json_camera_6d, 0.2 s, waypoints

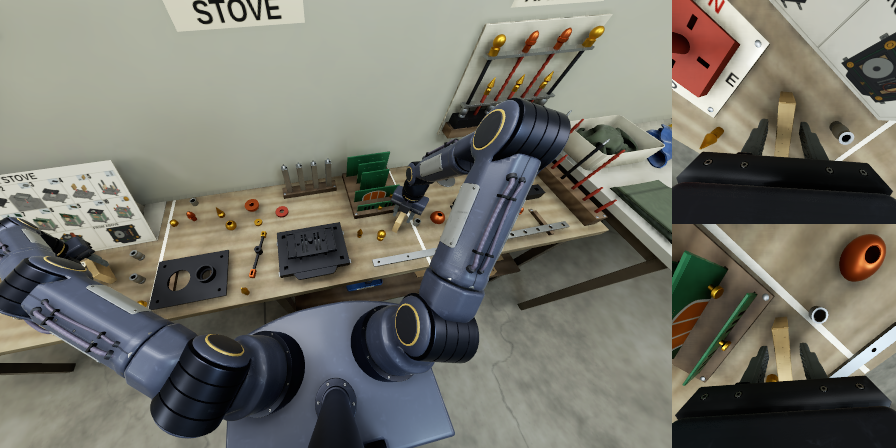R 248 -30 838, 0 53 85, 85 45 -28, 44. L -786 146 729, 0 53 85, 66 -64 40, 44. Base. Camera 756, 0 -53 -85
{"right": {"position": [0.248, -0.030, 0.838], "rotation": [0.535, -0.717, 0.447, 0.845, 0.455, -0.281], "gripper": 0.044}, "left": {"position": [-0.786, 0.146, 0.729], "rotation": [-0.753, -0.558, 0.349, 0.658, -0.636, 0.403], "gripper": 0.044}, "base": [0.000, 0.000, 0.000]}

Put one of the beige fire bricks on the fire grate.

{"right": {"position": [0.248, -0.028, 0.841], "rotation": [0.534, -0.718, 0.447, 0.845, 0.454, -0.281], "gripper": 0.044}, "left": {"position": [-0.786, 0.147, 0.731], "rotation": [-0.752, -0.559, 0.349, 0.659, -0.636, 0.402], "gripper": 0.044}, "base": [0.000, 0.000, 0.000]}
